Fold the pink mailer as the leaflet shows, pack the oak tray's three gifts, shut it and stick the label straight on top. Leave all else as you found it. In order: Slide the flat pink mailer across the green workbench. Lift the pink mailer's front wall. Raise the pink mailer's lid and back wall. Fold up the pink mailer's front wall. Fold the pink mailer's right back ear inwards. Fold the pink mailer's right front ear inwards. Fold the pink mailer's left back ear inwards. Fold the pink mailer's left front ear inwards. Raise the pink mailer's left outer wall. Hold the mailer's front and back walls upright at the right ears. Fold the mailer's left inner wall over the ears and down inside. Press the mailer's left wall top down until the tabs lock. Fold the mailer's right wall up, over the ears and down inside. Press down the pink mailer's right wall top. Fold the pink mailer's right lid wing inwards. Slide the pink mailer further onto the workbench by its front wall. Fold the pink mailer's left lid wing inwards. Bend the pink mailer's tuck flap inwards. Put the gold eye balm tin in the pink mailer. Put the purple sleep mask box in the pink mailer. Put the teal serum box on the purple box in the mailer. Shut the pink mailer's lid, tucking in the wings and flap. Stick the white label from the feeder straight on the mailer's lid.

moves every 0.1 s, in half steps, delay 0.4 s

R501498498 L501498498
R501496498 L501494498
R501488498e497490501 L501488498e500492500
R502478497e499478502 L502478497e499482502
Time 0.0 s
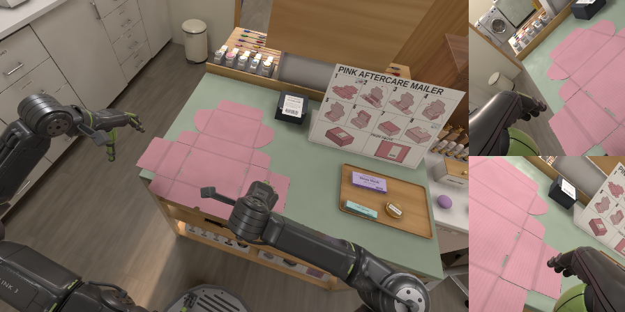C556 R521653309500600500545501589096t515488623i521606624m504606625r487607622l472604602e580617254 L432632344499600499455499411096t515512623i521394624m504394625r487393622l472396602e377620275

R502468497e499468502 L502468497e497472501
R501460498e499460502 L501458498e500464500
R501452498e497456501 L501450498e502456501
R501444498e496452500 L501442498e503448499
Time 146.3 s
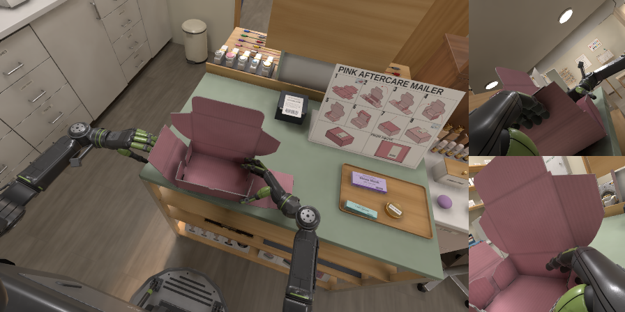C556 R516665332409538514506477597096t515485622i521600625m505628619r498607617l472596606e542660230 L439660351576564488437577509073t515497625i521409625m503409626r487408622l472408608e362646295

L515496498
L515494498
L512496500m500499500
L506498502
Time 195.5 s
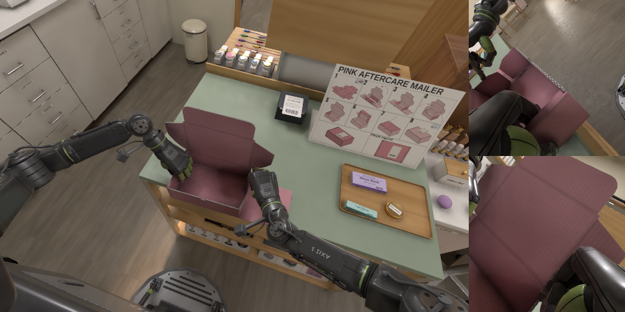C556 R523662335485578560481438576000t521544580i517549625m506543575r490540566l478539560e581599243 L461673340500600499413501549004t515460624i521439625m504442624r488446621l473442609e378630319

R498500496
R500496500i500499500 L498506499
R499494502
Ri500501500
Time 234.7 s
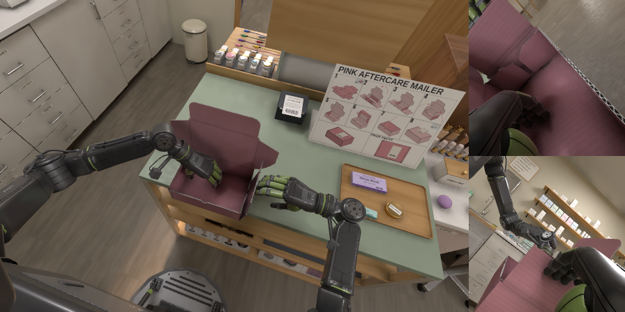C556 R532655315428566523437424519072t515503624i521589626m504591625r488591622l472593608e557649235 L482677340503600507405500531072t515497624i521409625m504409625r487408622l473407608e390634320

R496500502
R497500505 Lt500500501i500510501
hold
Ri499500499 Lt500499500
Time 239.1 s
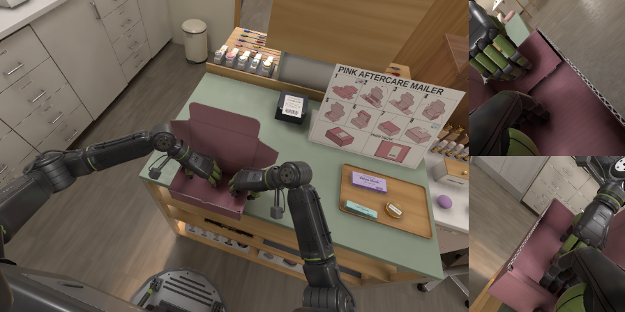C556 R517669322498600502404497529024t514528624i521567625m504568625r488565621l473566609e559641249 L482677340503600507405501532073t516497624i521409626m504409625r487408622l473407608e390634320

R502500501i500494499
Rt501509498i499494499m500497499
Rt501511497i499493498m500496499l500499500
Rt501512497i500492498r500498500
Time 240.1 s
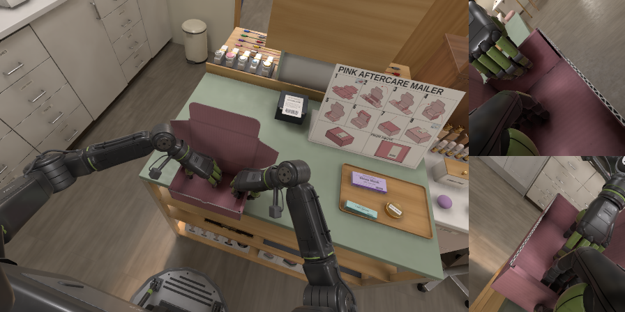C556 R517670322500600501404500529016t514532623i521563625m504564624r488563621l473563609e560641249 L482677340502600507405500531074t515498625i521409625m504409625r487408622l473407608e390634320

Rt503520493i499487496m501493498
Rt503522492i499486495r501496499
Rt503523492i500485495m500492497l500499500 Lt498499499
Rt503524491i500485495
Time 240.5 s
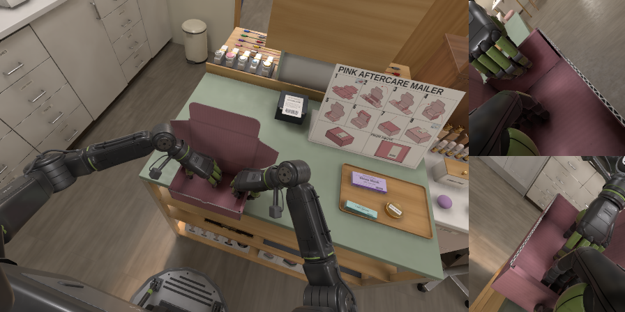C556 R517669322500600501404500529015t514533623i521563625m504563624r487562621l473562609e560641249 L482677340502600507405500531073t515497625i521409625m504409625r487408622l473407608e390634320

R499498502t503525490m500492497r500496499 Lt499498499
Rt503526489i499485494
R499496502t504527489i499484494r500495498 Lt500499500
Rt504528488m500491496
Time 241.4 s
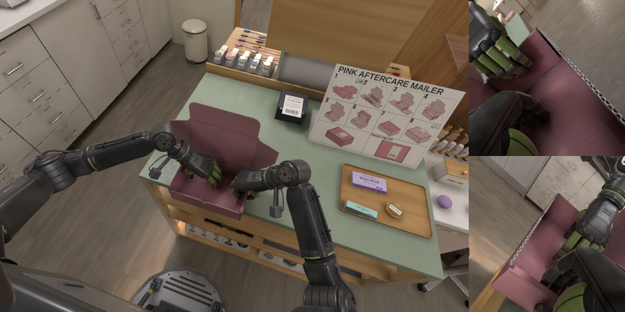C556 R518669322500600500404500529014t514533624i522562625m504562625r488561621l473560609e560641249 L482678340503600507405501531072t514497624i521409625m504409625r487408622l473407608e390634320

Lt501500500
Rt505534484i499480492
hold
R498494499
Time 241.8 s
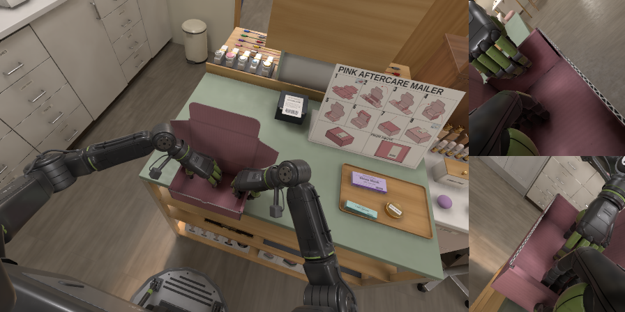C556 R518669322500600500404500529013t514533624i520562625m504562624r488561621l473560609e560641249 L482677340502600507405500531072t514496625i521409625m504409625r487408622l473407608e390634320

R497490501 Lt501501500i500511502
hold
hold
Rt504534483i499482492m500491496r500497499l500497500
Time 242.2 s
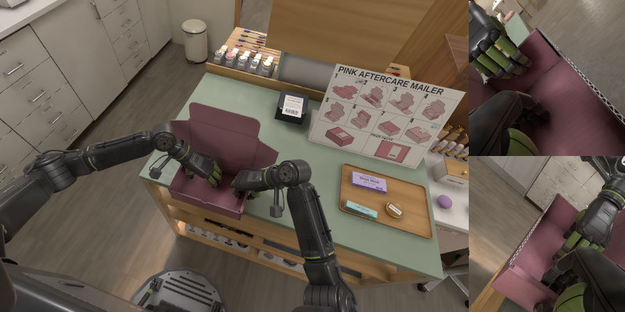C556 R518669322500600501404500529012t515534624i521561625m505561624r488560621l473560609e560641249 L482677340503600507405500532072t515497624i521409625m504409625r487408622l473407608e390634320

Ri499483493m500493498r500499500 Li500509500
R492492502t504529486i499485494m500494498l500497500 Lt500509500i500499501m500491500r500491500l499492497
R493498503496500502500t503524489i500488495m500496498 Lt500516498i500490500m500485500r500485500l499489495
R495506504493500503500t502521491i500490496m500497499 Lt500515498i500488500l499490495
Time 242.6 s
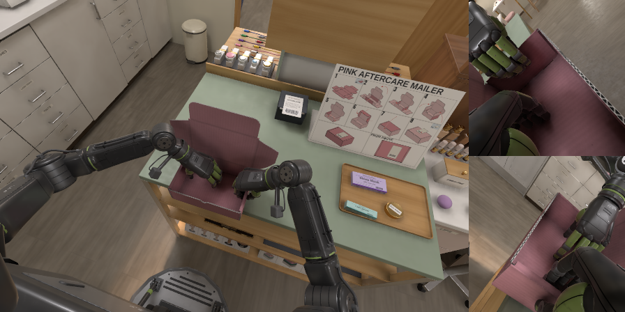C556 R518669322500600500404500529004t515538623i521556624m505557623r488558620l473560609e560640249 L482677340503600507405501532072t515497624i521411626m504409625r487408622l473407608e390634320

R494512506491500504500t502519493i500492497r500500501 Lt500507499i500488498
R494518506489500503500t502518494i500493498m500499500r500501501 Lt500507498i501487496
R495522504489500503500t501517494i500494498 L494524498t500508497i501487495m500499500
R495526504491500504500t501516494r500499500 L494512498t501509497i502489496
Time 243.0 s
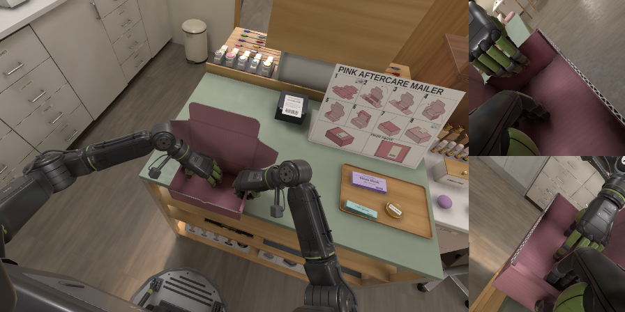C556 R518669322499600499404500530004t515537623i521555624m504556623r488557620l473557609e559640250 L481677340503600507405501532089t515507624i521408628m504397626r487396622l472400604e389634320

Ri499495498r500499500 L493488500t501509497i501490496
Rt500515495 L492464497502494508500t501510497i501492496m500498501
Rt500513496 L494442494501484503500t500509497i500497499
Rm500497499 L496432488498472499500i500499500
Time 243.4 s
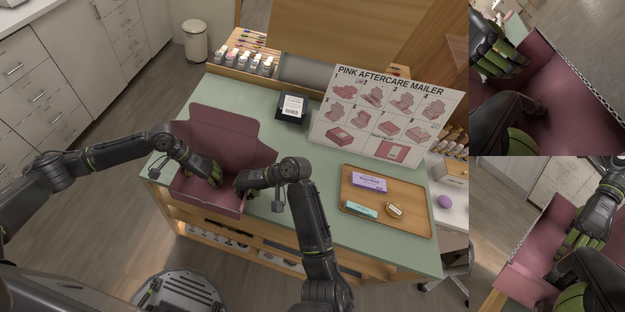C556 R518671323497600493405500530005t515536624i521555624m504557624r488558621l473557609e558640252 L481678340502600507405500532096t515508624i520398625m504395624r487394622l471396602e390634320

Rr500498499 L498432485496458495500t501506497i500501500
Ri500495498 L498438480496446491500t501504498
Ri500496499 L501440477496440488500
L501440477494436487500t497503499
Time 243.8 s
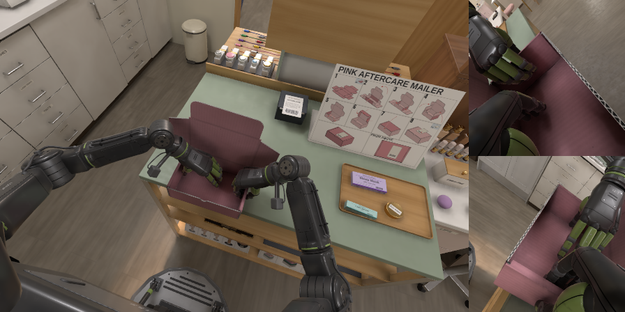C556 R517672324496600492404499530005t515537624i520556624m504558624r488558621l473557609e558641253 L481670339499600507403497524096t515513622i521393624m504393625r487394622l471396602e388631321

Ri500498500r500498499 L501440477493436489500t501503499
L499448478495444490500t498502499
Rt502516495i500496499m500496499 L501468487497468493500t502500500
Rt501512496i500492497m500495498 Lt500497502
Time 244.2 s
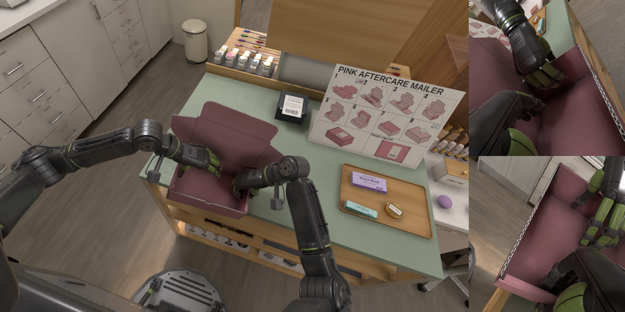C556 R517672323496600492404499529006t513535624i521555624m504558624r488559621l473558609e558641253 L481657335504600505401505484096t516514622i521394624m504393625r487394622l472396602e384631320

hold
hold
Lt500499500
hold
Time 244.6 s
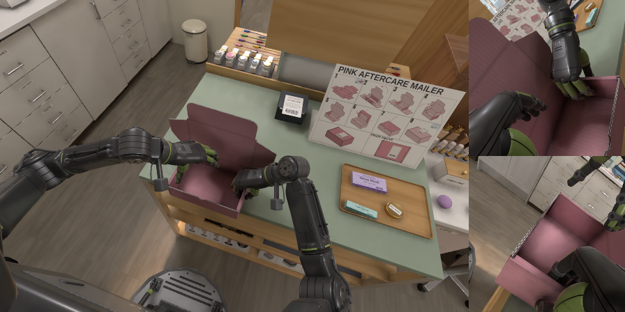C556 R517672323496600492404499530004t515538623i521558625m504558624r487558621l473557609e558641253 L481648332509600504412510453096t515515621i521394624m504393625r487394622l472396602e385632320

L499500497
L500500496
hold
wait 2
Lt505498501i500498500
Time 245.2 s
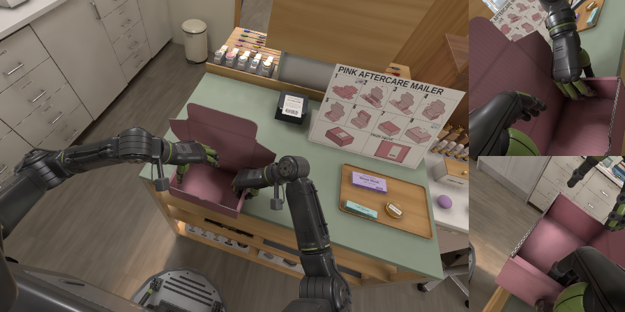C556 R517672323496600492405499530004t515538623i521558625m504558624r487558621l473557609e558641253 L481649332508600504412509454096t515512623i521394624m504393625r487394622l472396602e386632320

Rt500511496i499491497m501494497l499499500 Lt532477502i501488495m500492499r500497499
Lt555447490i503476486m500480496r499488496l498496497
Lt551421470i505471479m500466486r497473486l495493495
Rt499511496l500498499 Lt515414454i504474477m501469484r496469480l491486488
Lt483434461i503485485m501480487r497481486l491485487
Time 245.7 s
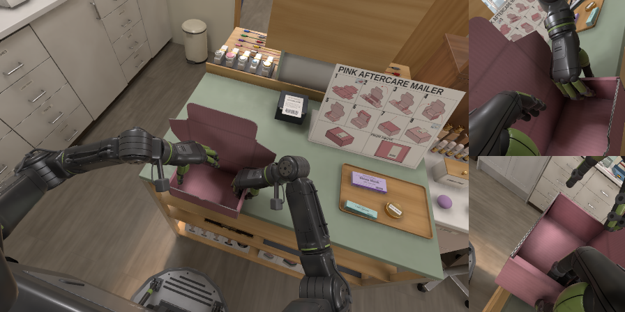C556 R517672323496600492405499530004t515538623i521558625m504558624r487558621l473557609e558641253 L481649332508600504412509454096t527507625i522389622m504391625r487393622l472396602e386632320

Lt481467479i501493492m500490491r498490491l493488488
Lt491491495i499501501m500497496l497493492
Lt498507506i494520516m499521513r500507506l499499499
Lt493521513i490551526m499572516r502547521l502520513
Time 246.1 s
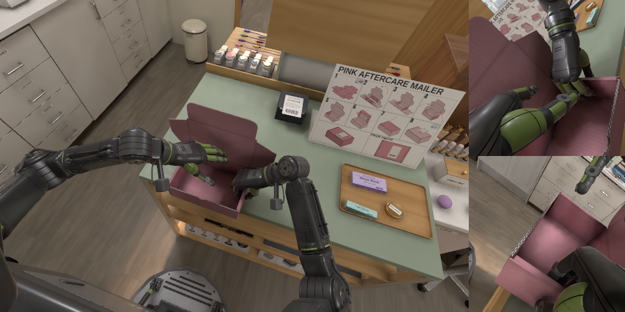C556 R517672323496600492404499530004t515538623i521557625m505557624r487558620l472556609e558641253 L481649332508600504412509454038t570409582i526360601m504353609r484361603l464384594e386632320

Ri500492497l501499500 Lt482534511i493577519m501598482r505589502l510561512
Lt470542500i498566504m503575453r506585462l515577481
Lt472535493r505548446l511553459
R503508495 Li500509498l509519464
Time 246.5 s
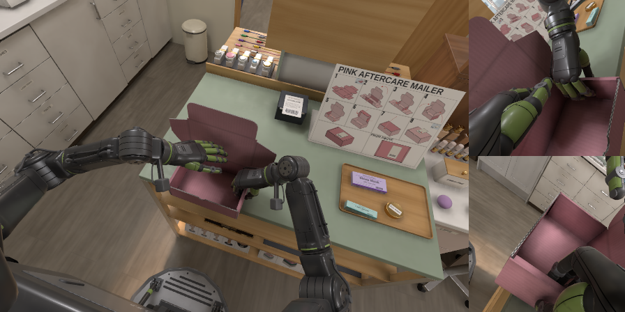C556 R517672323496600491404499530004t515538623i521557625m505557624r487558620l472556609e558641253 L481649332508600504412509454009t557408584i519386620m503382623r483374613l461385594e386632320

Lt490510496i499498501m500501495l503501484
Lt493506498i499492502m500500498l501500494
L503494495500486500500i498491502
L506488487500460500500t494506497i498492502
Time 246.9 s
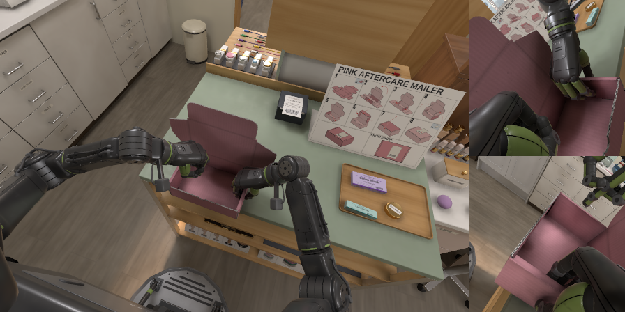C556 R517672323496600492405499530004t515538623i521557625m505557624r487558620l473556609e558641253 L481649332508600504412509454000t531448585i518459622m506457577r490459569l477461566e386632320

L518488476503446499500t496504497
L534492465508446495500i500499500
L555502454514454490500t498501498
L575514445518466486500i500499501
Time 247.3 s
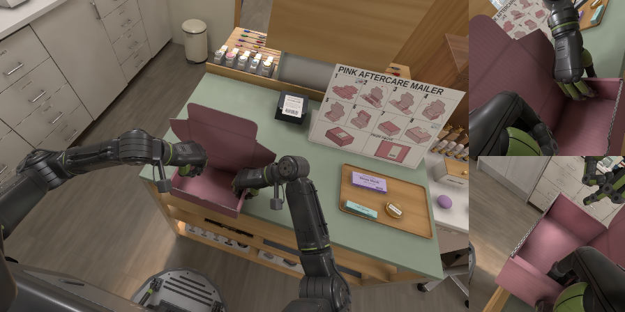C556 R517672323496600491405499530004t515538623i521557625m505557624r487558620l473556609e558641253 L482648331508600505419509442000t524454583i517452623m506457575r490459566l477461560e389633320

L581520442521476485500i500501501e593524469
L577522449520482487500t500499499i500500501e580518470
L569522461516488489500i500503500e568514472
Rm500493497l501499500 L560524472511494493500i500501500e556510474
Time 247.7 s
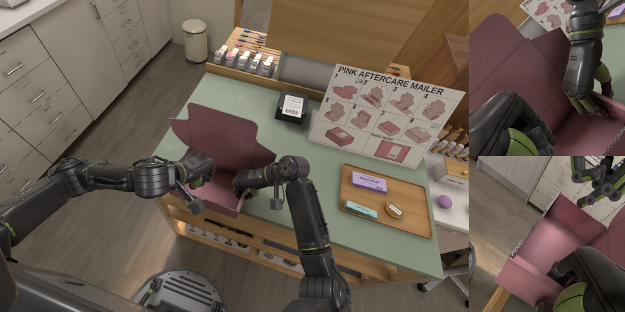C556 R517672323496600492405499530004t515538623i521557625m505557624r487558620l473556609e558641253 L493649323511598516443520420000t521457581i517451624m506457575r490459566l478461560e408639317

L544516483508496495500
L520506491i500499500
L502500497501500498500
hold
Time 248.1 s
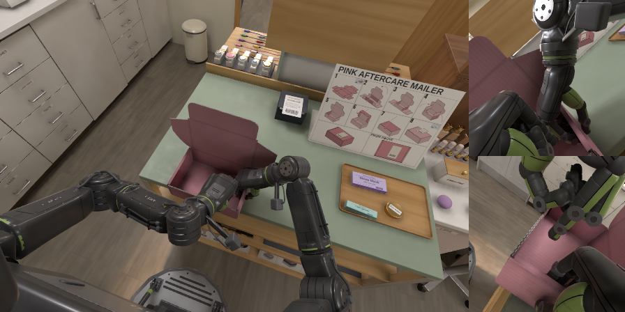C556 R517672323496600492405499530004t515538623i521557625m504557624r488558620l473556609e558641253 L509654314516594529453534418000t521456580i517453624m506457575r490459566l478461560e423642310

hold
Li500498501
hold
L497496501
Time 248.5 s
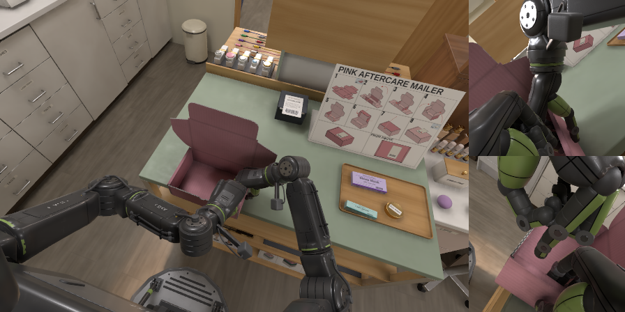C556 R517672323496600492405499530004t515537623i521557625m504557624r488557620l473556609e558641253 L511655314517593531454536418000t521456580i518454624m506457575r490459566l478461560e425642309

hold
hold
hold
L501506498
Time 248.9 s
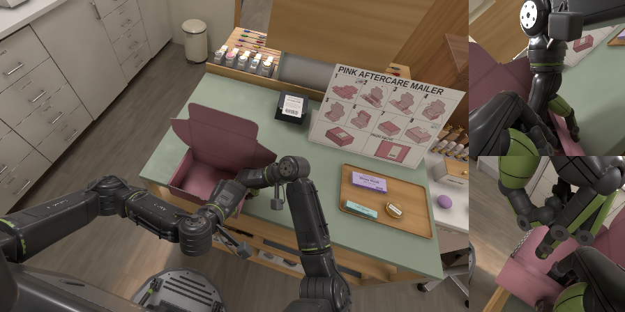C556 R517672323496600492405499530004t515537623i521557625m504557624r488557620l473556609e558641253 L511655314517593531454535418000t521456580i518452624m506457575r490459566l478461560e425642309

L502514497
L502516497
L501516498
L500520500
L498520499
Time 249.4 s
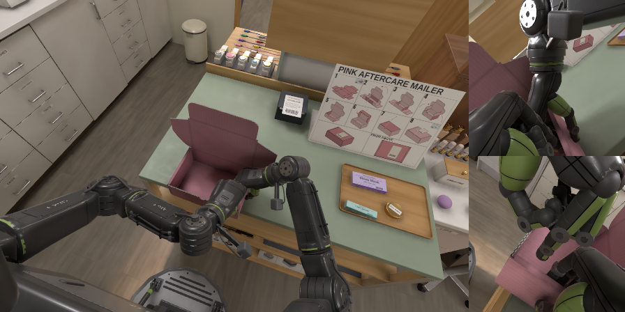C556 R517672323496600492405499530004t515537623i521557625m504557624r488557620l473556609e558641253 L512656314517594531454535418000t521456580i518452625m506457575r490459566l478461560e425643309

L497520498
L496524500i499500500
L494524501
L496524502
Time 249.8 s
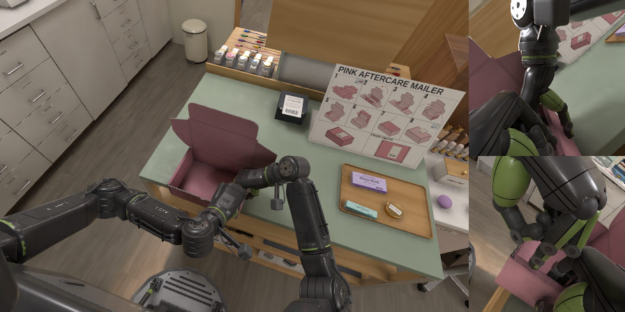C556 R517672323496600492405499530004t515537623i521557625m504557624r488557620l473556609e558640253 L512659314518593531455536418000t521456580i518452625m506457575r490459566l478461560e424644308

hold
hold
Rt500510497i500495498m500494497r500501501l500499499 L496526502
R501504498t500508498i500496499m500495498 L495530504
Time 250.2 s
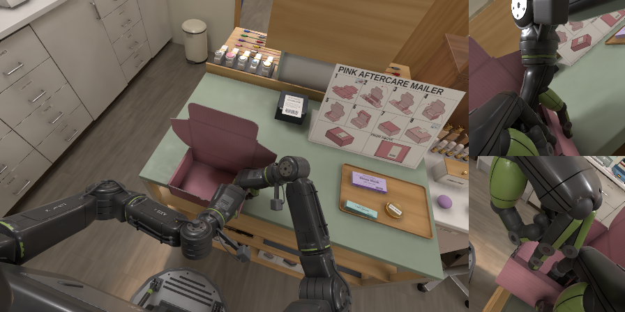C556 R517672323496600492405499530004t514537623i521557625m504557624r488557620l473556609e558640253 L512660313519593532455537419000t521456580i517451625m506457575r490459566l478461560e424645307

Rt500506498i500497499m500496498 L493532503i500502499
R499502497t500505499m500497499l500501500
R501502498498500499500t500504499 L495534504
R501502498m501498499
Rl500501500 Li500503499
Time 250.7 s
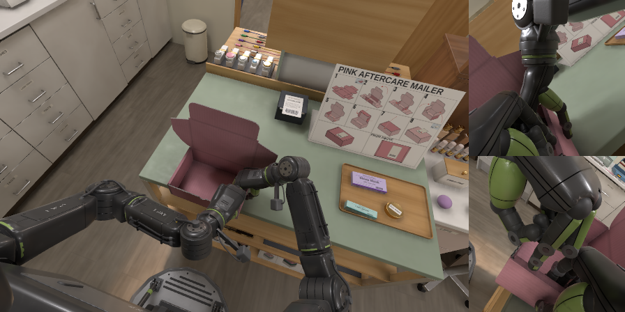C556 R517672323497600491405499530005t514537624i521558625m504557624r487558621l473556609e558640253 L512660313520593532455538419000t521456580i517451625m506457575r490459566l478461560e423645307

Rt501504499i499497499m500498499 Li501505498
Li501506498
Rt501503499l500501500
Ri500498500m500499500 Li501507498
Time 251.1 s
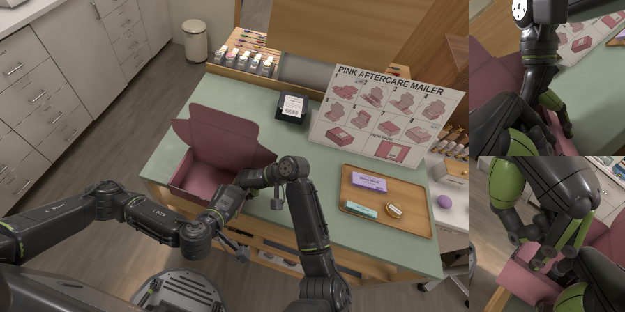C556 R517672323497600491405500530006t514537624i521558625m504558624r487559621l473557609e558640253 L512660313521592533455538419000t521456580i517451625m506457575r490459566l478461560e423645307

R501500498t500501500i500499500 Li501505498
R501498498t500499500i500501500m500501500r500501500 Li501504499
R500496500t500497500i500503500m500503500r500504500l500503500 L493530503
R500496500t500495500i500505500m500505500r500506500l500505500 L494528501i500503499
L494520501i500503499
Rt500496500m500502500l500505500 L496512500
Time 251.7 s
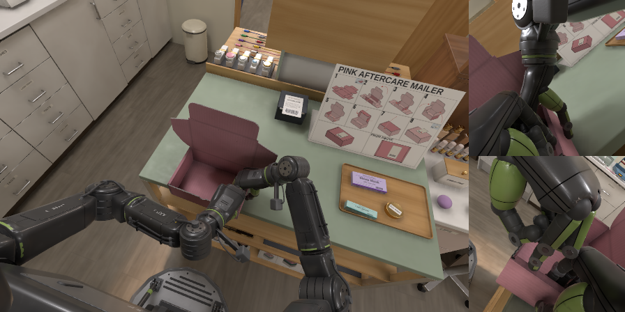C556 R517672323497600491405500530007t514536624i521559626m504558625r487559621l473558609e558640253 L512660313520592532455538419000t521456580i517453624m506457575r490459566l478461560e423645307

Rt501497500m500501500r500501500l500504500 L496500500i500502500e504492505
L497488498
Rm500501501l500502500 L498478496
R497496498 L499470494
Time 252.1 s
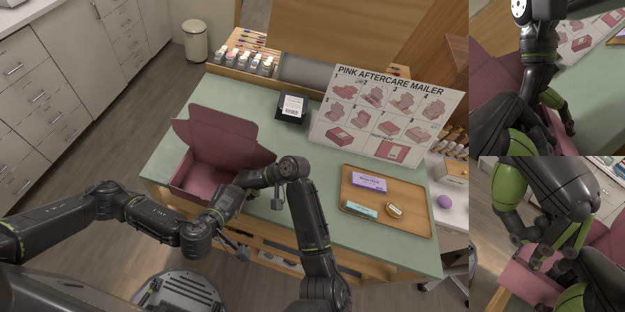C556 R518672323497600491405500530017t514532624i521564626m504563625r487564621l473563609e558640253 L512660313519593532455537419000t521456580i517453624m506457575r490459566l478461560e424645307

L498478496i500499500
L497490498
Li500498501
Ri500501500
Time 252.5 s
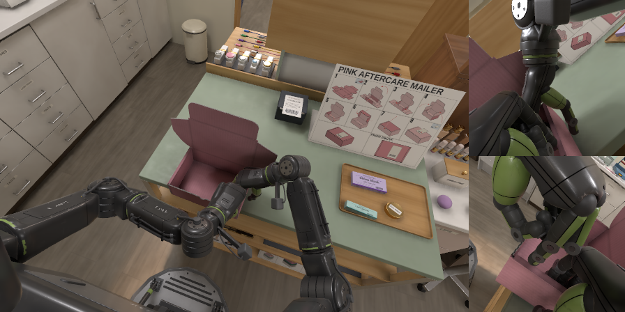C556 R518672323497600491405500530020t515529624i521564626m504564625r487565621l473567609e558640253 L512657313518593531454536418000t521456580i518454624m506457575r490459566l478461560e425643308

hold
hold
R497500498
R496500495
hold
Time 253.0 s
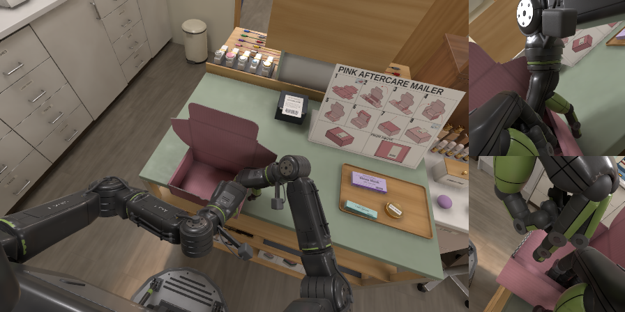C556 R518672323497600491405500530020t515529624i521565626m504564626r487565621l473567609e558640253 L512655313517594531454535418000t521456580i518452625m506457575r490459566l478461560e426643308

hold
hold
L464476520492514505500
R498494499 L429458541485528512500e418472552
R496484500 L408456556482540517500
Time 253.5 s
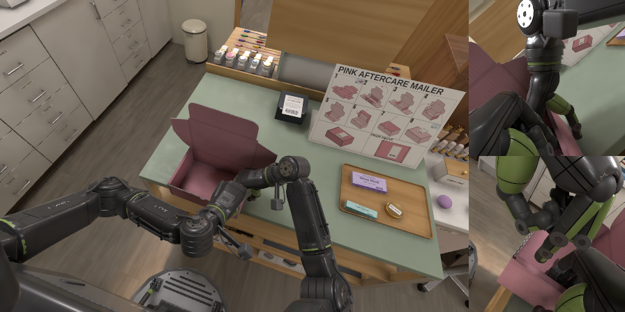C556 R518672323497600491405500530020t515529624i521565626m504564626r487565621l473567609e558640252 L512655313517593531454535418000t521456580i518452625m506457575r490459566l478461560e426643308

R496472500 L408468560482546517500
R498456499 L421480554488552516500
R501444498 L436490545495556516500
R503438495502502504500 L448496538498560515500
